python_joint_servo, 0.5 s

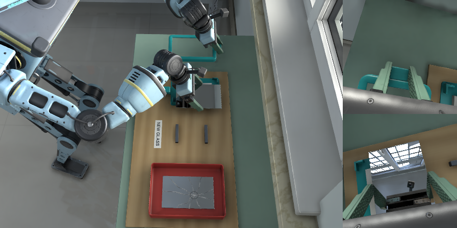R joints 106 11 -70 80 -133 81 47, 662 6 826, 50 15 -85, 28 -96 -1, 104. L joints 104 34 -63 89 -135 90 61, 681 235 841, 50 14 -85, 27 -96 0, 31. Torso joints 303. Base. Camera 795 -743 1900, -16 51 -85, 95 30 0
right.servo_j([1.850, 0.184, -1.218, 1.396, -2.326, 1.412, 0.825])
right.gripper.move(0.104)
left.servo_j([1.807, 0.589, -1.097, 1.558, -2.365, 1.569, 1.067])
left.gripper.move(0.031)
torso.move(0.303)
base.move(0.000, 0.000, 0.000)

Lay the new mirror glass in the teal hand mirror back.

right.servo_j([1.853, 0.150, -1.225, 1.372, -2.333, 1.409, 0.830])
right.gripper.move(0.100)
left.servo_j([1.807, 0.590, -1.097, 1.559, -2.364, 1.569, 1.066])
left.gripper.move(0.000)
